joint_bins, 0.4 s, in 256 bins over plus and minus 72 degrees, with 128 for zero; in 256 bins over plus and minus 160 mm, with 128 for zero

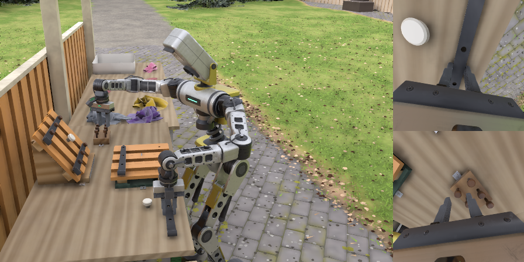R joints 75 70 -63 103 88 -103 1, 416 -365 110, 0 0 -100, 52 -85 0, 36. L joints 73 55 -74 75 80 -90 -101, 508 386 12, 0 0 -100, -87 49 0, 27. Torso joints 372. Base. Camera 1168 1409 818, -56 -74 -37, -80 61 1

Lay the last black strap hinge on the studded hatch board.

128 128 128 128 128 128 128 84 135 130 132 145 131 115 142 2 128 128 128 128
